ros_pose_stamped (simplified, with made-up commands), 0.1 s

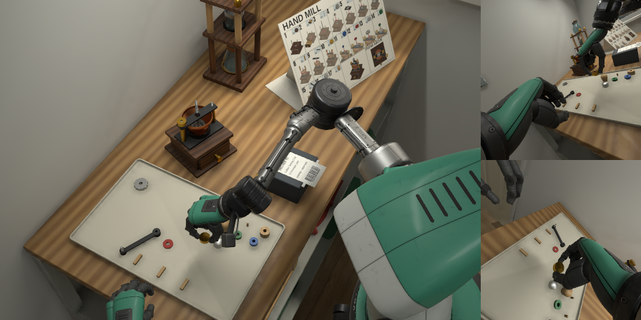R 496 -99 956, 2 0 -100, 100 -4 2, 10, tips 15 30 124, 15 66 125, 7 45 63, -10 42 56, -22 42 51. L 564 85 968, 1 -55 -83, -41 76 -51, 16, tips 15 -32 124, 21 -62 125, 4 -62 125, -13 -63 122, -28 -65 109. Base. Camera 256 473 2004, 16 -61 -78, -97 -25 -1
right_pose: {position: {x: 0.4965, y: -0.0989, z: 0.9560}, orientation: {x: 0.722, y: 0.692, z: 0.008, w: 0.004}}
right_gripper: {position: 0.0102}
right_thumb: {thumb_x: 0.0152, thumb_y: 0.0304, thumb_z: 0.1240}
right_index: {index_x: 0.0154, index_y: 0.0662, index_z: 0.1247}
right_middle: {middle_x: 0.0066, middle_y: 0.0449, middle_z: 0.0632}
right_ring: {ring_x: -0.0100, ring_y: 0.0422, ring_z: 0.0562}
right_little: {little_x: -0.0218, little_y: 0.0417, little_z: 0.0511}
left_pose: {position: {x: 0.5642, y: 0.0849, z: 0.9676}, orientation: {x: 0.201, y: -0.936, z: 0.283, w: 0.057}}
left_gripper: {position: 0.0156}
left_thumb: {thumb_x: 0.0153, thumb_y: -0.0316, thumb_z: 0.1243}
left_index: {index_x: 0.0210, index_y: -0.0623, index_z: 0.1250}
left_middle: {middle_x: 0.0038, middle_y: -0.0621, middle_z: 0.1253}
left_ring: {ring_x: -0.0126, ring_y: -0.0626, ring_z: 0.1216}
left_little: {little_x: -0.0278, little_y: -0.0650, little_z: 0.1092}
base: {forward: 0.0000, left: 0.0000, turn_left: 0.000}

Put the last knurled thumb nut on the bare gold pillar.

right_pose: {position: {x: 0.5112, y: -0.1526, z: 0.9765}, orientation: {x: 0.706, y: 0.708, z: 0.008, w: 0.003}}
right_gripper: {position: 0.0000}
right_thumb: {thumb_x: 0.0162, thumb_y: 0.0407, thumb_z: 0.1211}
right_index: {index_x: 0.0166, index_y: 0.0570, index_z: 0.1225}
right_middle: {middle_x: 0.0066, middle_y: 0.0450, middle_z: 0.0635}
right_ring: {ring_x: -0.0100, ring_y: 0.0429, ring_z: 0.0555}
right_little: {little_x: -0.0212, little_y: 0.0408, little_z: 0.0516}
left_pose: {position: {x: 0.5642, y: 0.0852, z: 0.9683}, orientation: {x: 0.200, y: -0.936, z: 0.283, w: 0.057}}
left_gripper: {position: 0.0157}
left_thumb: {thumb_x: 0.0154, thumb_y: -0.0314, thumb_z: 0.1243}
left_index: {index_x: 0.0210, index_y: -0.0624, index_z: 0.1248}
left_middle: {middle_x: 0.0039, middle_y: -0.0626, middle_z: 0.1250}
left_ring: {ring_x: -0.0126, ring_y: -0.0631, ring_z: 0.1217}
left_little: {little_x: -0.0278, little_y: -0.0642, little_z: 0.1092}
base: {forward: 0.0000, left: -0.0001, turn_left: 0.000}
